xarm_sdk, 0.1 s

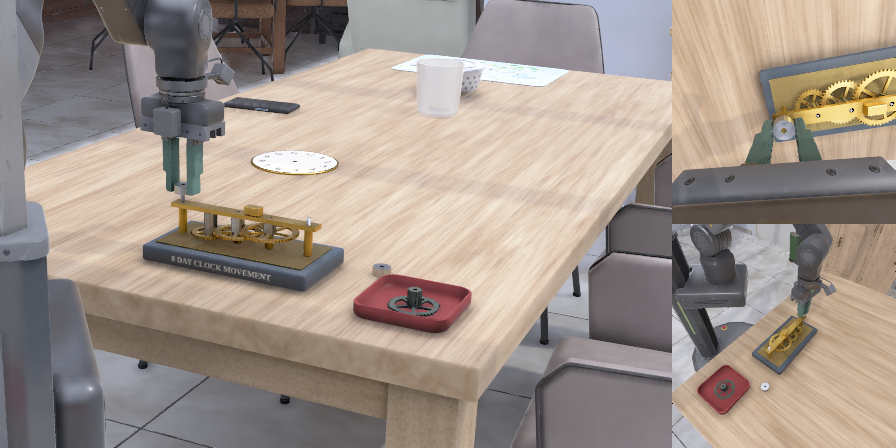R 405 -294 860, 0 -1 -100, -72 -69 1, 25. Base. Camera -1093 -39 1301, 90 -29 -31, -29 -95 4
arm.set_servo_cartesian([405.2, -293.9, 859.6, 179.7, -0.2, -46.0])
arm.set_gripper_position(191)
base.move(0.0, 0.0, 0.0)

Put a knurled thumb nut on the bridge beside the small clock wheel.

arm.set_servo_cartesian([405.1, -293.7, 854.4, 179.7, -0.2, -46.1])
arm.set_gripper_position(145)
base.move(0.0, 0.1, 0.0)
